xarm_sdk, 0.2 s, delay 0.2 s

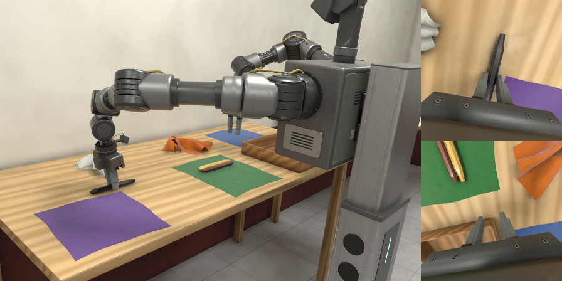R 593 -175 912, 0 0 -100, 100 1 0, 34. L 578 439 817, 0 -18 -98, -100 -2 0, 19. Base. Camera -481 1079 1346, 67 -69 -28, -70 -71 7
right.set_servo_cartesian([592.8, -175.3, 912.0, 179.9, 0.1, 90.7])
right.set_gripper_position(263)
left.set_servo_cartesian([577.7, 438.6, 817.4, 179.9, -10.1, -88.7])
left.set_gripper_position(144)
base.move(0.0, 0.0, 0.0)

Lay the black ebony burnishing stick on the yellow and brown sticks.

right.set_servo_cartesian([592.6, -175.3, 912.2, 179.9, 0.1, 90.7])
left.set_servo_cartesian([575.9, 430.9, 855.6, 179.9, -10.0, -88.6])
left.set_gripper_position(107)
